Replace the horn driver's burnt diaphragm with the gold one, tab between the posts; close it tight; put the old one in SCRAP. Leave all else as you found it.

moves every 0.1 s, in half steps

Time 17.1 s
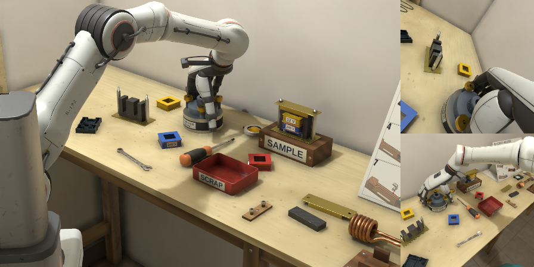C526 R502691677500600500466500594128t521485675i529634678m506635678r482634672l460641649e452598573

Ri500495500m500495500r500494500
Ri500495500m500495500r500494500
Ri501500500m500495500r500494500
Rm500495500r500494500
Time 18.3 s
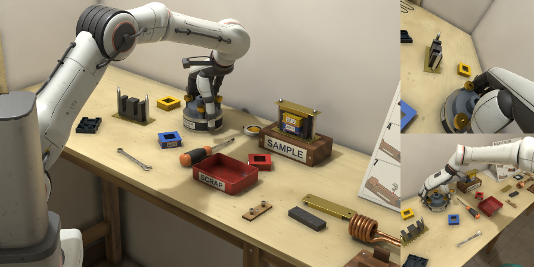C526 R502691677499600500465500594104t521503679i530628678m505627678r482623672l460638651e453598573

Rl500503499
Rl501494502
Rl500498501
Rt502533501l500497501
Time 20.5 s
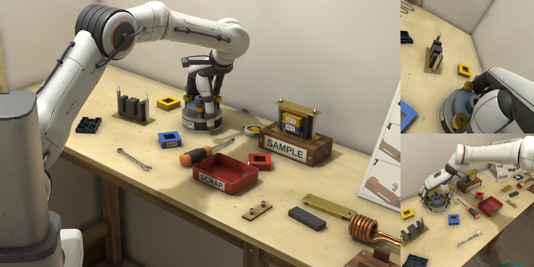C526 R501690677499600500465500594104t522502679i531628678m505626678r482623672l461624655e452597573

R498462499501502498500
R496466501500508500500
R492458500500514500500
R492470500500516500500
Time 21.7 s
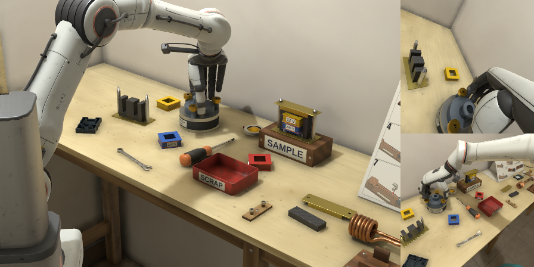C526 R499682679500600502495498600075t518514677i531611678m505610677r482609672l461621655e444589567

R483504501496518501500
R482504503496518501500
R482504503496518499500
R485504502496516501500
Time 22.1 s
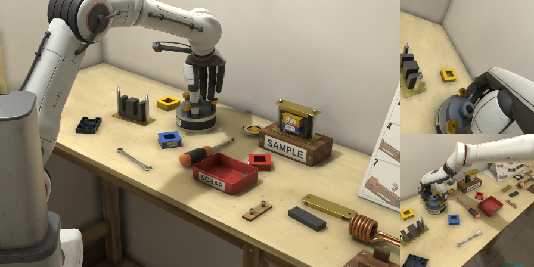C526 R497682680500600502507498600075t521513677i530610678m505609677r482605672l461621655e440586566

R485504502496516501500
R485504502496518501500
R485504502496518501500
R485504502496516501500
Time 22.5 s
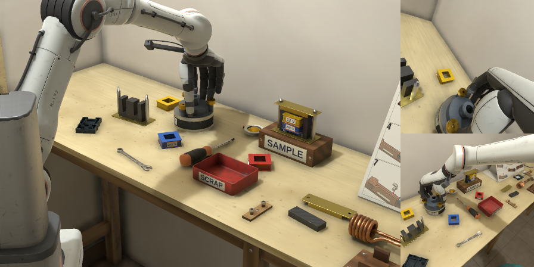C526 R496682680500600502520498598075t521513677i531610678m505609677r482605672l461621655e438585565

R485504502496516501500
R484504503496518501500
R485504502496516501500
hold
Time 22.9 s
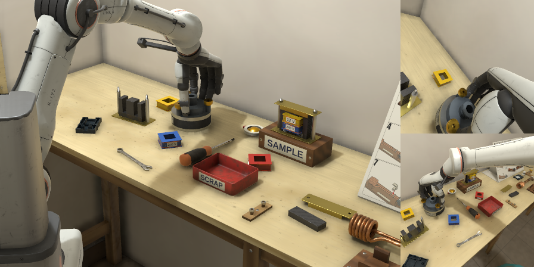C526 R494682681501600502532498595075t521514677i530610678m505609677r482605672l461621655e435583564

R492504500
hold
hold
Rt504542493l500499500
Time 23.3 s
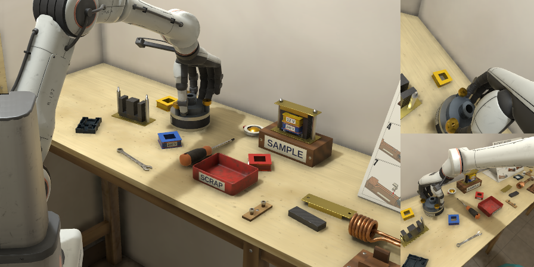C526 R494682681501600502532498595075t523514677i530611678m505609677r482605672l461620655e435583564

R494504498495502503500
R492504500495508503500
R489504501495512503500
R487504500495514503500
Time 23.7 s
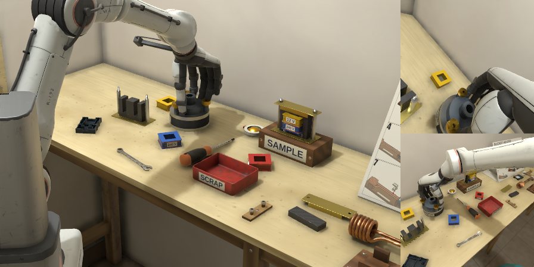C526 R493682681501600502539498592075t520514677i530610678m505609677r482605672l461619655e434583564

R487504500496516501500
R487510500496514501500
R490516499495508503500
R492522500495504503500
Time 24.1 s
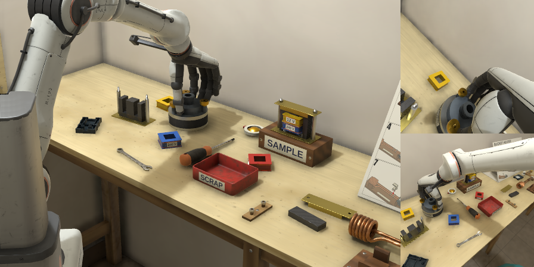C526 R492682682501600502546497589075t519514677i531610678m505610677r482605672l461619655e432583564

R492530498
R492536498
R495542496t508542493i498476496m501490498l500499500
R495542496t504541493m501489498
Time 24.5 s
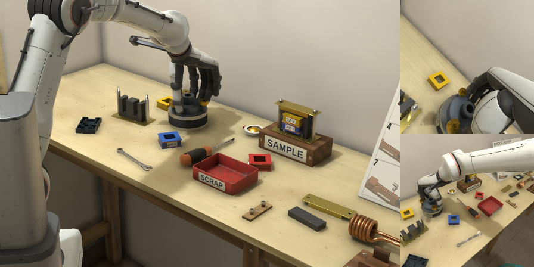C526 R492683682501600503546497589075t520514677i530610678m505610677r482605672l461619656e432583564

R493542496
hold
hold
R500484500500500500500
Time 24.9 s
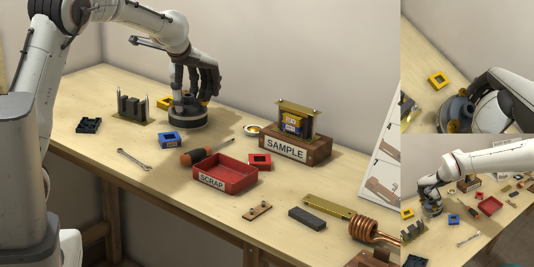C526 R492682682501600503547497588075t519514677i530610678m505610677r482605672l461618656e432583565

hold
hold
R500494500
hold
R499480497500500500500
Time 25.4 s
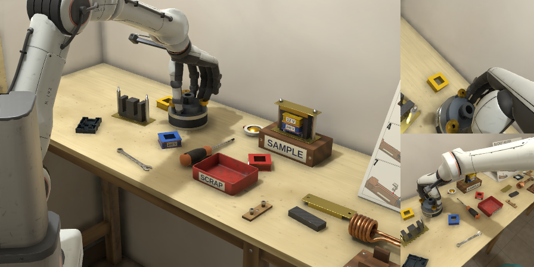C526 R492681683501600504547496588074t519514677i530610678m505609678r482605672l461618656e432582564

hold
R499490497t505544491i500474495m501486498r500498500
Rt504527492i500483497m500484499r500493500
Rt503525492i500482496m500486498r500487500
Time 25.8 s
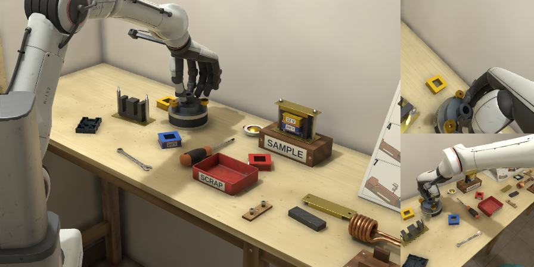C526 R492678682501600504547496588029t521541674i529590676m506592675r482603672l461618656e431581562

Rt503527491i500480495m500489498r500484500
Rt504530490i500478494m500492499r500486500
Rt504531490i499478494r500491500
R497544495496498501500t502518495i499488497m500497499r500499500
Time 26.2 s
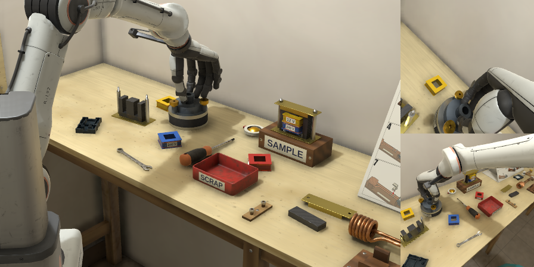C526 R492677683501600505547495588025t521540675i530588677m506585676r482586673l461618656e431582562

R496578492493498502500t500502499i499500499m500501499r500506500
R495592490491498503500t500500499i500502499m500503499l500501500
R495590490t500499500i500503499m500503499r500505500l500502500
R495586490493500502500t499497502i500502500m500502500r500504500l500503500
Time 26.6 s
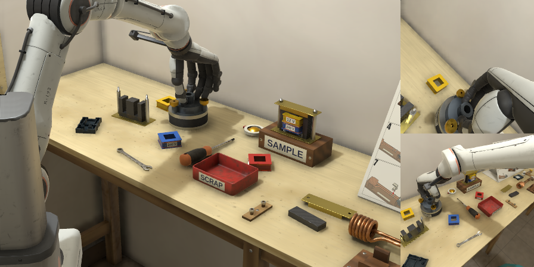C526 R492679683500600503547497588027t522541672i530590676m505588675r482592673l461620655e433583564

Rt499496502i500503500m500503500r500504500l500503500
Rt499486504i500513502m500515502r500512500l500507499
Rt500475505i500523502m500521502r500515500l500512497
Rt500463505i500534502m500523502r500520500l500514495
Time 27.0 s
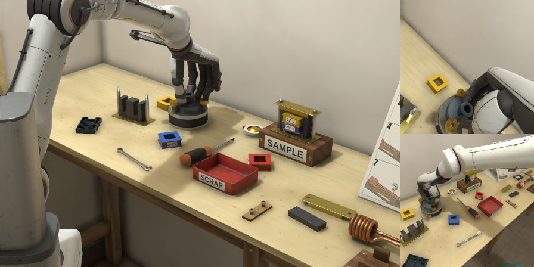C526 R492679682500600503547497588034t522541672i529593676m505600676r482604673l460629654e433583564

Rt500451503i500543500m500525502r500518500l500514494
Rt500446502i501543497m501527501r500519500l500513493
Rt502441499i500517499m500519500r500518500l500510495
Rt501433493i500505501m500515500r500518500
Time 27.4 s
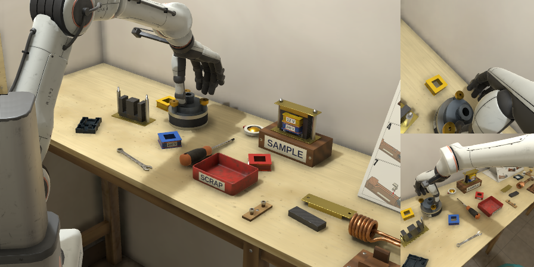C526 R493679684499600502547499588090t522526675i530643675m506632678r482628673l460646646e433584566

Rt503439492i500502503m500513500r500517500l500501500
Rt503469492i500502502m500513500r500516500l500499500
Rt499507503
R499498496t497516506i500504499
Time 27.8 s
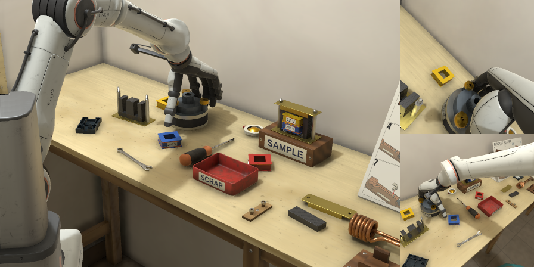C526 R491690682499600500547500588136t524469669i530644678m506648678r482649673l460646646e433585566

Rt497515506l500501500
hold
hold
hold
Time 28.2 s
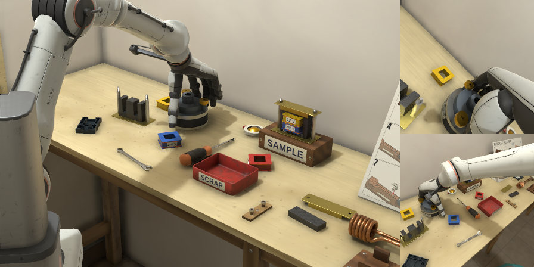C526 R491690682500600501547499588136t521484675i530648677m506648677r482650673l460647646e433584566

hold
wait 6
R499496497
R499492497
R499484497
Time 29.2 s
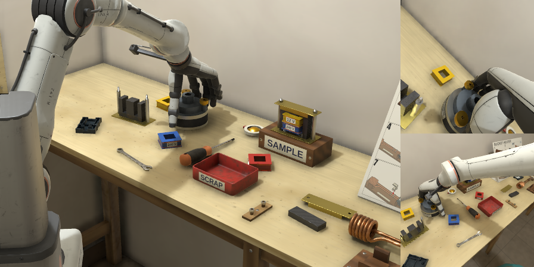C526 R491690681500600500547500588136t521484675i530648677m506648677r482650673l460647646e433584566

R499472497
R499456497
R499442497
R500432500
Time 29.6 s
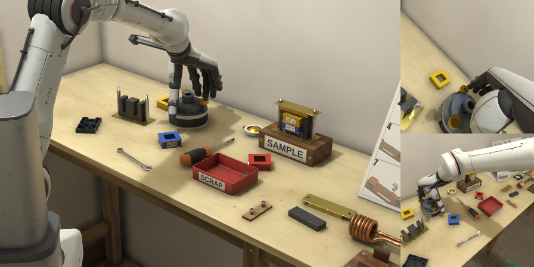C526 R491681681500600501547499588136t521484675i530648677m506648677r482650673l460647646e432582564

R499430497
R499440497
R499456497
R499474497
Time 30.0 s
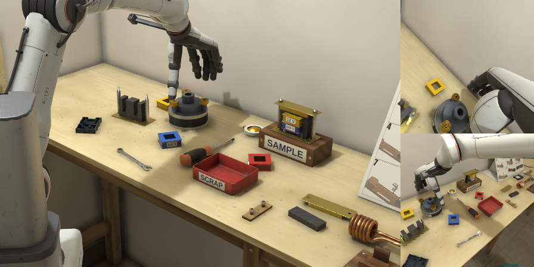C526 R491668681500600501547499588136t521484675i530648677m506649677r482650673l460647646e430581561

R499488497
hold
R500498500
hold
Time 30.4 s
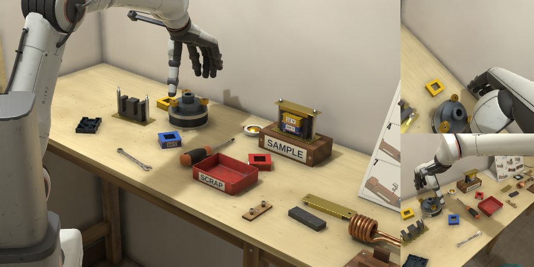C526 R491667681500600500547500588136t521484675i530648677m506649677r482650673l460647646e430581561

hold
Ri498500500m500479499r500491501l500499501
Ri495500500m500440483r500452496l502475509
Ri493500500m502420449r502413461l507431500
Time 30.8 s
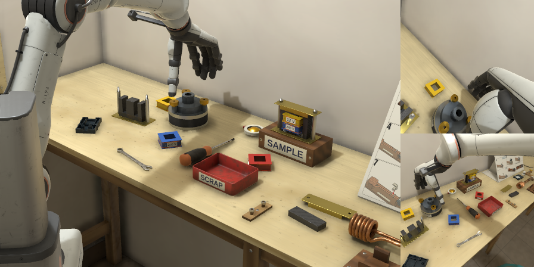C526 R491667682500600500547500588130t521484675i527649677m505621675r482633674l461641649e430581561

Ri494499500m503440438r504422434l510412463
Ri497500500m503474453r502460430l506440435
Rr500493459l502480443
Rm500499491r501501485l500501474
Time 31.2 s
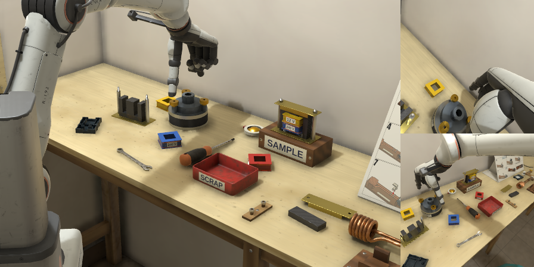C526 R491667682500600500547500588099t521484675i522647677m509561612r485556599l469555594e430581561

Rm500500494r501501496l501500493
Rt500504501i499495501r501500498l501500496
R501494496500504500500t500510501i499490501l501500497
R503492497500506500500t500512501i499489500
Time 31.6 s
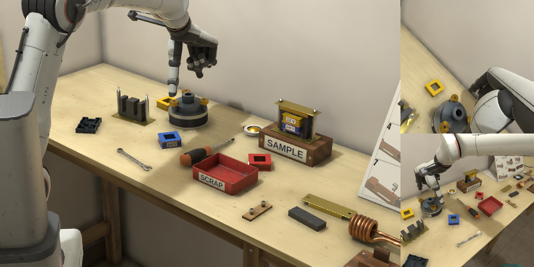C526 R491667681500600500548500588090t521489676i521640679m509561606r486557594l470556585e430581561

R503490497500506500500t500513500i500491499
R503492497500506500500t500512500i500492499
R503490497500508500500t500513500i500488500
R503492497500508500500t500513500i500487500
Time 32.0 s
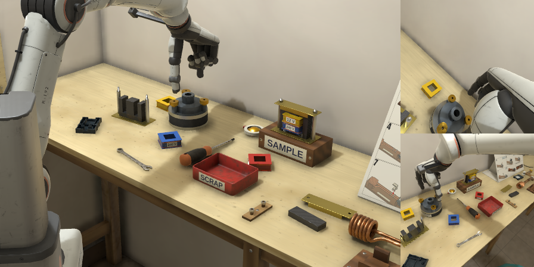C526 R492665681500600500552500585067t521505677i521627678m509561606r486557594l470556585e430580561

R505494497500512500500t500512500i500487500
R508496496500516500500t500511500i500488500
R508498494498516499500t500510500i500488500
R510498495498516499500t500510500i500488500
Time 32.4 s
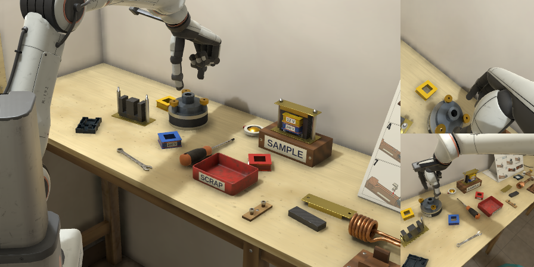C526 R494665681500600500561500579045t521520677i521610678m509561606r486557594l470556585e430581561

R509498497500518500500t500509500i500488500
R509498497500518500500t500509500i500490500
R508498496500518500500t500510500i500495500
R509498497501518498500t500501500i500497500
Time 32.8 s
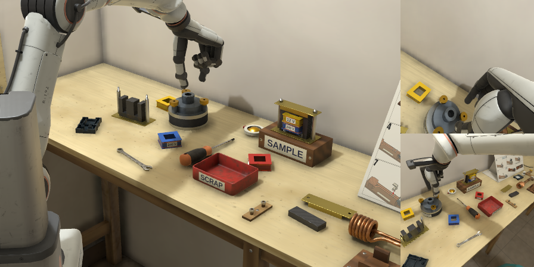C526 R496665680499600500572500570027t521531677i521598678m509561606r486557594l470556585e430581562

R510500495501518498500t501513497i502484496m500501497r500501497l500500498
R510500495498518499500t500502500i500498500m500501500r500501500l501500500
R510498495498520499500t500503501r500500501l500500501
R510498495500520500500t500507499i500495499m500500499r499500500l500500499
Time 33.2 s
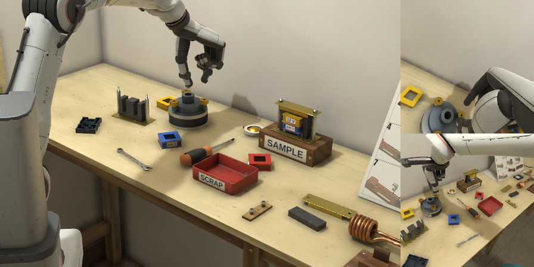C526 R499665680500600500581500558020t521537676i522594678m509562605r486557593l470556585e430582564

R510498495500518500500t500500501i499502500m500500501r500500501l500499500
R509500497500516500500t500499500l501500500
R508502496500516500500r500500501
R508502496498516499500t500498500
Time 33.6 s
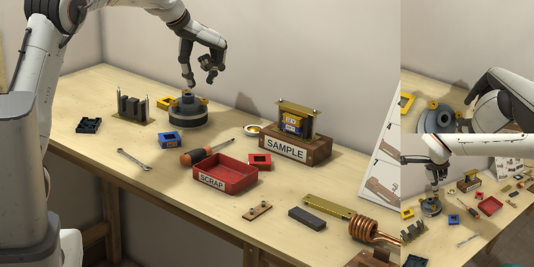C526 R501665679499600501588500547019t521538676i521595678m509562606r486557594l470555585e430583566

R508502496499516497500
R508502496501514498500
R506502495500514500500
R506504495500510500500
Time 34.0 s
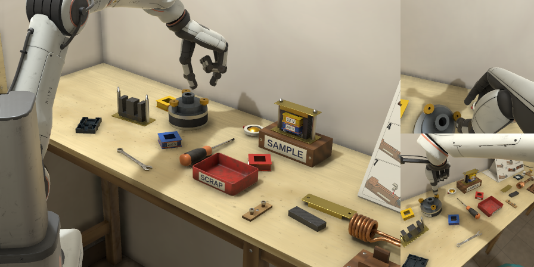C526 R503666679500600500593500536020t521537676i521595678m509562606r486557594l470555585e430585568

R503508497
R501510498500502500500
R499512497
R499510497
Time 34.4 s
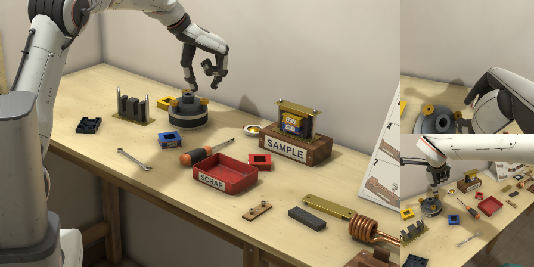C526 R503669678500600500594500534020t521537676i521595678m509562606r486557594l470555585e431585569

R499510497
R499508497
hold
hold
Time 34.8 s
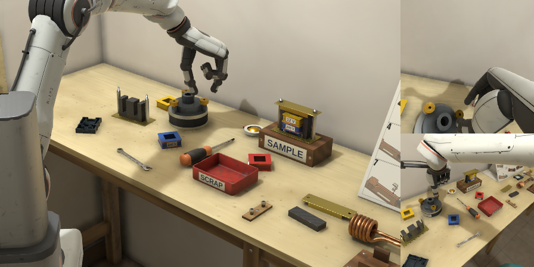C526 R503671678500600500594500534020t521537676i521595678m509562606r486557594l470555585e431585570

hold
R501500498
R501504496500502500500
R502506494500504500500
R502508494
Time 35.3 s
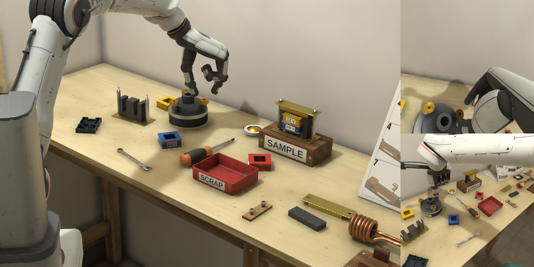C526 R504672678500600500595500533020t521537676i521595678m509562606r486557594l470555585e431586570

R499508496
R499510497
R499510497
R499510497
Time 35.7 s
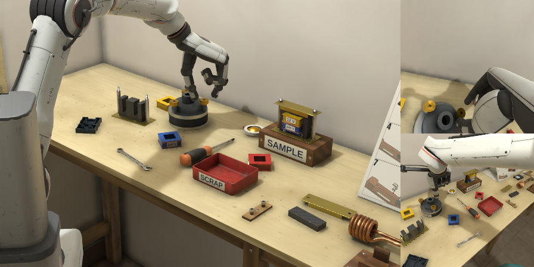C526 R504675678500600500595500533020t521537676i521595678m509562606r486557594l470555585e431586570

R499508497
R499506497
R501506498
R501506498
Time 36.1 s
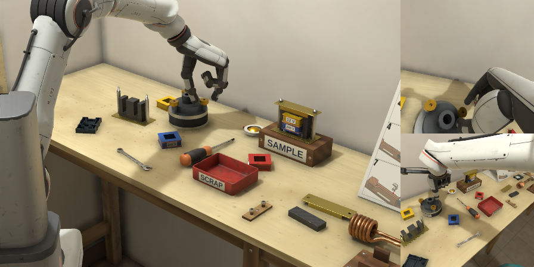C526 R504677678500600500595500533020t521537676i521595678m509562606r486557594l470555585e431586571

R499506497
R499504497
R499502497
R499502497
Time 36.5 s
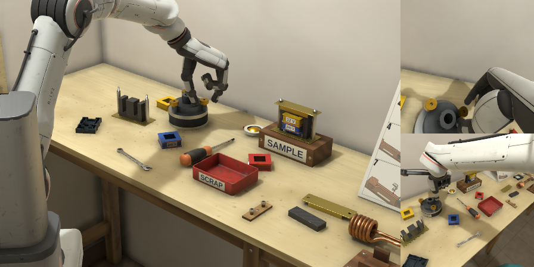C526 R504678678500600500595500533020t521537676i521595678m509562606r486557594l470555585e431586571

R499502497
R499504497
R499506497t500501500
R499498497
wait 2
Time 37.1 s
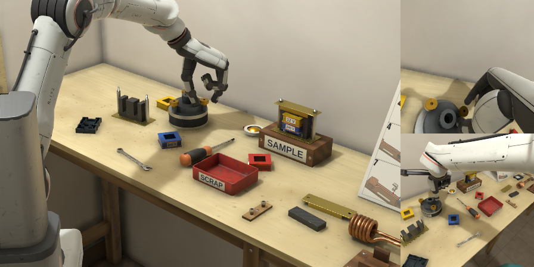C526 R504678678500600500595500533020t521538676i521595678m509562606r486557594l470555585e432586571

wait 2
Rt500499500
R498498499t500504500i500497500
R496496501
R494494500t500504500i500497500
Rt500504500i500497500
